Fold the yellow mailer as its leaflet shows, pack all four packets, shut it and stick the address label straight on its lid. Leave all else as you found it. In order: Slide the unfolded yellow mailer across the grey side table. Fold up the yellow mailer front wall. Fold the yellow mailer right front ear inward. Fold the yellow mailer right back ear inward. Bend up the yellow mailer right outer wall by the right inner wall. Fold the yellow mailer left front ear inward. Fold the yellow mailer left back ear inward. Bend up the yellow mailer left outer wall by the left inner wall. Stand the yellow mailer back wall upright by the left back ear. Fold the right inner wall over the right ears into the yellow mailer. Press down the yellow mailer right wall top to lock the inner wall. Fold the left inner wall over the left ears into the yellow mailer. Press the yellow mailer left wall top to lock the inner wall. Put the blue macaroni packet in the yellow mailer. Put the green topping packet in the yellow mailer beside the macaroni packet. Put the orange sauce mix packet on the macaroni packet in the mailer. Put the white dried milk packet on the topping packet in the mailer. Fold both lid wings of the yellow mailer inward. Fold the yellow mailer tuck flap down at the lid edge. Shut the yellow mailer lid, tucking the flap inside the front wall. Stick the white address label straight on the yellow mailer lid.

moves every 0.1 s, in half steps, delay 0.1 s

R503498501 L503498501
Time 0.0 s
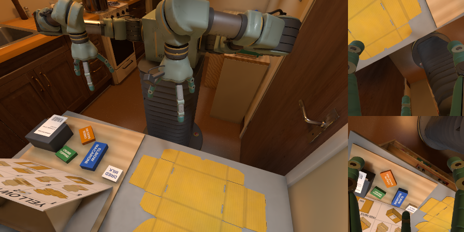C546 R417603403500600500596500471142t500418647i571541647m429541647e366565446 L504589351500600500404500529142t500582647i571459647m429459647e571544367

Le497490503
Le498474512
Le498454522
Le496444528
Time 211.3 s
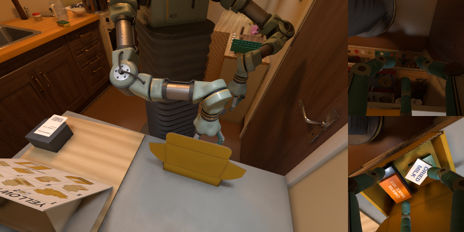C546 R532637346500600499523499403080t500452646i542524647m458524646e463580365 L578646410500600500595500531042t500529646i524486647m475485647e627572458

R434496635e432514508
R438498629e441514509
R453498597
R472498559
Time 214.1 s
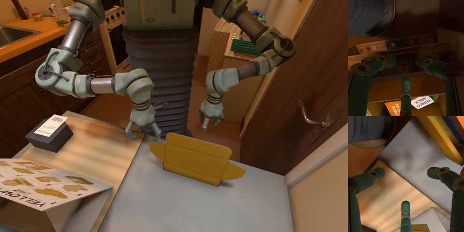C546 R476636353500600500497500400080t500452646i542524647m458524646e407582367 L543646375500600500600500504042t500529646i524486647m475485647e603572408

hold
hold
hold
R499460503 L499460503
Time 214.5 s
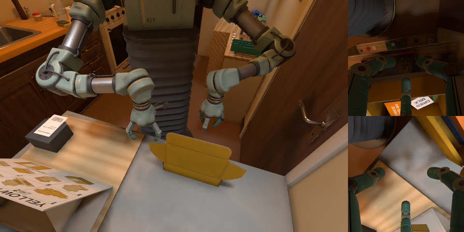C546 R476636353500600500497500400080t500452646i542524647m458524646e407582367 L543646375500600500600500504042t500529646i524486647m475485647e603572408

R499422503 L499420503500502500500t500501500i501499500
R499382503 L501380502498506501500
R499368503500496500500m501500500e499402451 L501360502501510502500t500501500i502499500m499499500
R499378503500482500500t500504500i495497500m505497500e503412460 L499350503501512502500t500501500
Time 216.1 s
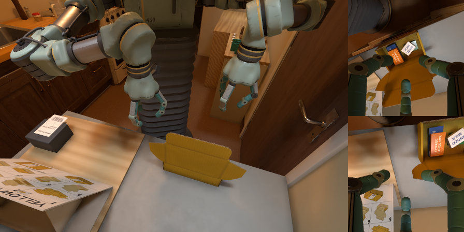C546 R481598341502600497562497422058t500462646i532518646m468518646e413558354 L547588346496600501598504480051t500533647i529483647m471483647e602535394

R522496443497446499500t500508499i491495498m509495498 L519498352499514503500
R523500445497448497500t500501500i498499500m501499500 L519500356498514501500
R522502448497452497500i502501501m499501501e541522500 L516506364498514501500
R518514458497452497500e531522502 L514528382498514501500
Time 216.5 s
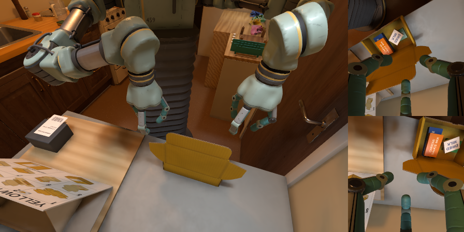C546 R485598332504600497581495442047t500467646i526515646m473515646e418561354 L550588323494600502596506473053t500535647i530483647m471483647e591532385

R514528466497452499500 L513560404498514501500
R509544479499448498500 L508594434498514501500
R506552489499448498500m499500500 L505616465498512501500
R501548497499456498500 L504604488498510501500
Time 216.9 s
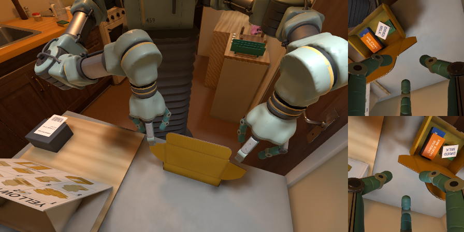C546 R487603327506600498593494464052t500465646i529517647m471517647e423565355 L552597308493600503594507466053t500535647i530483647m471483647e575534376

L502568499
R499514503
hold
L499502507
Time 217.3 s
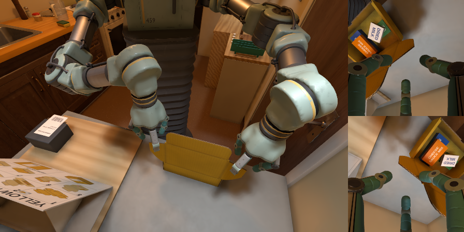C546 R488608327507600499598493479053t500465646i529517647m470517647e424572357 L553608307493600502593507463053t500535647i530483647m471483647e571542375

hold
hold
R503500501 L498500505
R513516499500504500500 L486518508500496500500
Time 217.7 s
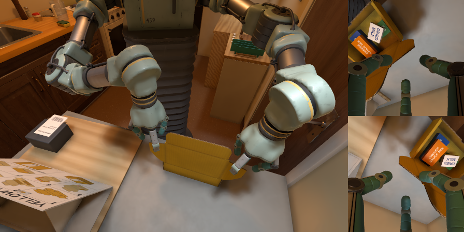C546 R487608327507600499598493480053t500465646i529517647m470517647e424572358 L553608307493600502593507463053t500535647i530483647m471483647e571542375

R524536495500508500500 L475538512500492500500
R532550493500512500500 L467552515500490500500
R533554491500516500500 L467554515500486500500
R528546495499524498500 L473546513502476499500
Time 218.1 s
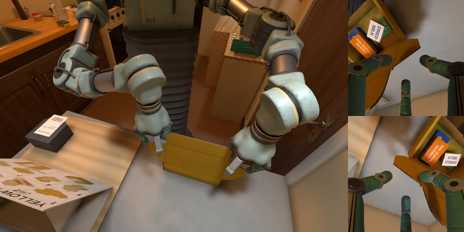C546 R491613325506600499597493476053t500465646i529517647m470517647e427575359 L549614308493600502594507466053t500535647i530483647m471483647e570545375

R521534498501534497500 L481534512502464499500
R512520504501544497500 L489520511504454498500
R505510507504552498500 L496508510504448498500
R501502508504554498500 L500502511504446498500
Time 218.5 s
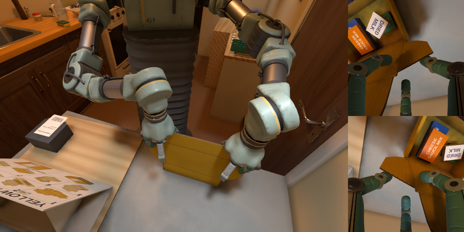C546 R494619325507600498591493459053t500465646i529517647m470517647e431579361 L547619309493600502598507483053t500535647i530483647m471483647e569549376

R497498510504556498500 L502500510504444498500
R498496512503556497500 L505498511504444500500
R501496513502556495500i500501500e494502502 L503498514505444502500
R503496514503556492500t500501500e495506504 L502496516506444504500t500499500i498499499
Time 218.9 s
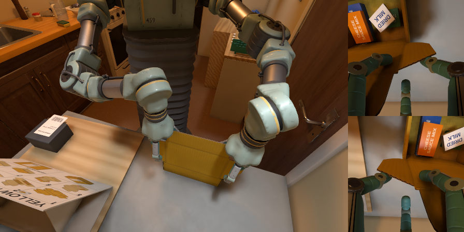C546 R494620326507600498578493438053t500465646i531516647m470517647e430578360 L547620309493600502599506508054t500535647i531483647m471483647e570550376

R504496516503556490500 L501496519507444506500
R507496517502556488500i499503499 L499496520507444508500
R511494517503556486500t500502500 L498496520510444509500i498497500
R513494516503556486500i498504499 L496496521511444511500
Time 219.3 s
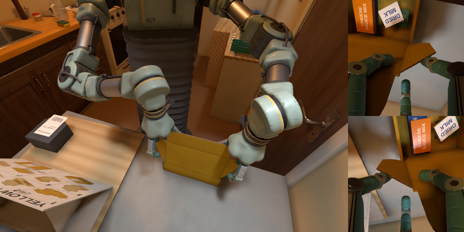C546 R494620328511599497554491416054t500464647i531516646m470517647e428579361 L548620312490599503591508540053t500535647i530485646m471483647e573551378

R515496515504556483500i498504500 L492496523513444512500
R518496512506556482500t500502500e498518512 L488496524513446512500
R524496512505554481500 L483496527514448514500i499496500
R533496506504546479500i500503501 L472496527514456514500
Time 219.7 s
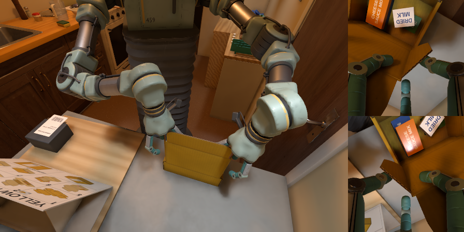C546 R496620329516599495531490406052t500466647i529517646m470517647e425580362 L547620314484599505578510561052t500533646i529484646m471483647e576553379

R540496503502536480500t500501500i500502501 L463496526513464516500t500499500i499498500m502501499
R542496496499522481500t500504499i496497499m505497499 L460496523511478517500t500496499i495503499m506504498
R538496493497508482500t500508498i490493497m511494497 L460496519507490517500t500492498i490506497m511507496
R532496489494498485500t500514495i483489493m519490493 L464496513504502516500t500486495i483511493m518511493
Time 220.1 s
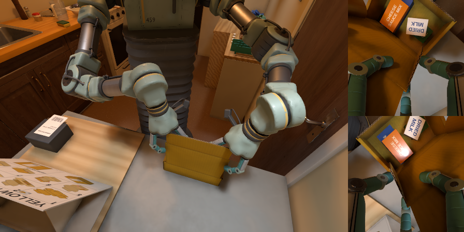C546 R503619329526596492509490401047t500469646i527517646m472516646e427584364 L542619317474596508563511577046t500532646i526484646m474485646e578556381

R527496491492490486500t500520492i477487489m524486488 L467496509502510514500t500480492i478513489m523514488
R520496492491486489500t500519492m521486488 L473496507500516515500t500481491i482510490m523514487
R516496491489482489500t500513494i491497496 L476496505497520514500t500482493i487505495m522514488
R514496492488476492500t500506497i498503501m512491493 L480496504495524513500t500488496i492500499m518512490
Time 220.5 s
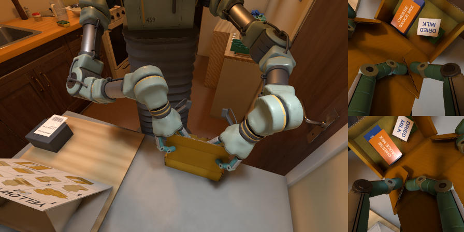C546 R507619328533594490512485402009t500486640i508502637m487508640e429586365 L538620318467594510565515574009t500515640i507499636m488493640e577557381

R514494492486472493500t500512496i493501501m517489491 L479494502493528514500t500489496i493499500
R512494493484468493500t500513495i494500500m518489490 L476494504491532515500t500488494i493499499m519511488
R513494495482466494500t500515494i495500500m519488489e509512507 L475494502489536515500t500487494
R511494495481462497500t500518492i493500499m522487487e511510506 L476494504486538514500t500486493i496498500
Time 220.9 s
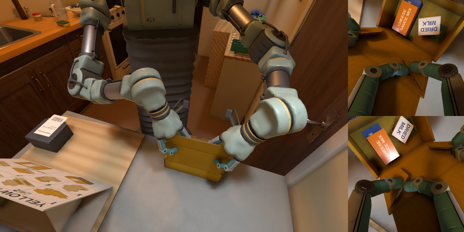C546 R508619326537592489524479405006t500486642i504501638m487505641e428588366 L537619318463592511572521566006t500515642i504500638m487495641e576557380

R511494495482460499500t500519491m523488486 L477496503486542512500i497497500
R512496497481458501500t500518491i488494492m524490486 L478496505482542509500i492503494m521507488
R512498497483460501500t500518490 L477496503484542509500
R511498500487470501500 L478496505488532507500
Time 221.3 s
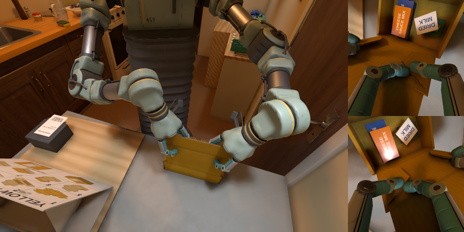C546 R508619325539591488543470415005t500486644i502501639m485503643e428589367 L536619317461591512583530547006t500516643i502499638m485498642e574557379

hold
hold
hold
hold
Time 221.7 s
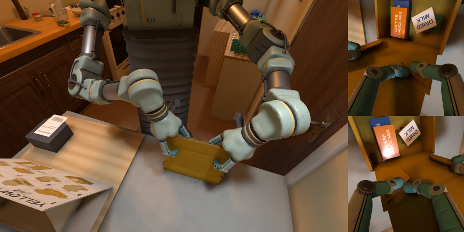C546 R508619325540591488552467421005t500486644i501502639m484502643e428588367 L536619317461591512587532538007t500516643i502499638m484499642e574557379

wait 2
R510498503499500498500t500517491i491494492m525493486
R510498503503510497500t500515492i494495494m523494488 L480498508504492500500
R510498504509522496500t500511495i496496496m517494492 L480498510511480500500t500488494i495503496m521504489
R511498506515532494500t500504499i498499499m506498498 L483498511514470498500t500490495i498501498m518502492
R510498509517538493500t500499500i500501500m499500500 L484498513516464498500t500493497i500500499m512503495
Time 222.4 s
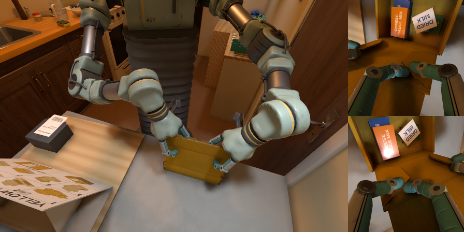C546 R508619325540591488550467420006t500486644i501502639m484502643e428588367 L536619317461591512586532539007t500516643i502499638m484499642e574557379

R508500510517538495500t500499499i502502500m498501500 L486498512517462493500t500497499i499500500m504501499
R502498510517538499500t500502499i503503502m502499499 L494498511516462491500t500501500i499499500m499501500
R496498510518536501500t500501499i503503502m502499499 L504498509513464488500t500502500i500499500m497501500
R492498512517534504500t500497500i504504502m499500499 L507498508510466487500t500500499i498499499m499502499
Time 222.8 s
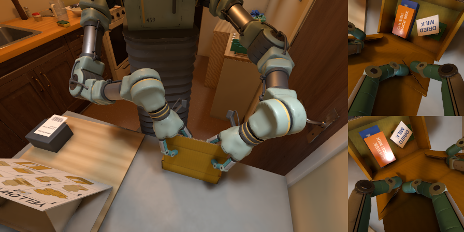C546 R509619325540591488533473410010t500483644i501501638m480504644e429589367 L535619318461591512578526557008t500516643i504499638m485497643e575557380

R490498513516530507500t500488501i519512506m493506501 L513500505507470486500t500500499i500498499m499502499
R486500512512526508500t500491501i519512506m495505501 L517498504507474486500t500503500i502496500m497501499
R484498513512522508500t500484501i527516505m490510501 L521498504505478485500t500513502i518487505m490494501
R479498513510520509500t500488501i513507503m492508501e502494495 L522498502503480486500t500512503i519485507m492494502
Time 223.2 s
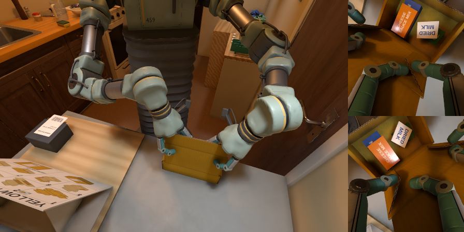C546 R508619327535593489516483403031t500474645i516510643m476511645e429587366 L536619318465593510568517572014t500520643i506499638m482494643e576557380

R476498514509516511500t500486501i508504502m490508501 L526498500500484485500t500518503i527482507m487489503
R469498515508510514500t500491501m498502501 L529498497498490486500t500515502i517489504m493492502
R462496513505498517500m501499500 L534498495496502484500i513493502m497495501
R458494513501486519500t500504500m503498500 L537494489491514484500t500498500i504498501
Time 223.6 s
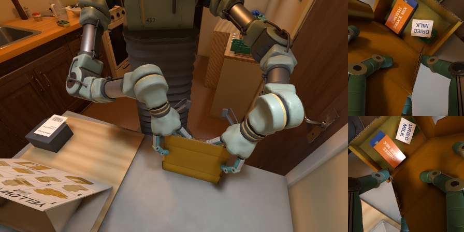C546 R505619329529595491508488401060t500458646i530518647m467520647e428586365 L540619318471595509562512578057t500539647i531481646m470484646e578556381

R459484510498478516500t500507500 L536484487490522487500t500492499i492505499m507503499
R461472510497474514500t500503500 L534470488489524489500t500482496i479513494m518510494
R459454510t500502500i497498500m502499500 L537454489493520494500t500476492i469518486m527516487
R454442514500488504500t500510498i487492496m513492496 L545442488t500501501i503498501m494497502
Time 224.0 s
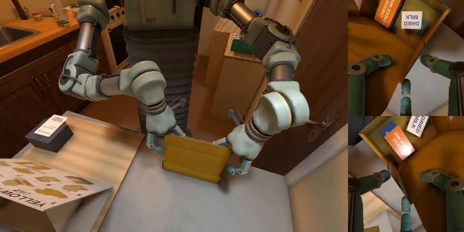C546 R498618330521597493517489402056t500462647i530518647m469518646e425582363 L546618316479597507569510572046t500533645i527484645m476486645e578553380

R436436522t500503500i501500500m500499500 L562436483
R421440528t500501500m497502500e422462495 L578440479i518489507
R430456524i507504502m494504502 L564454482i508495502m492495502
hold
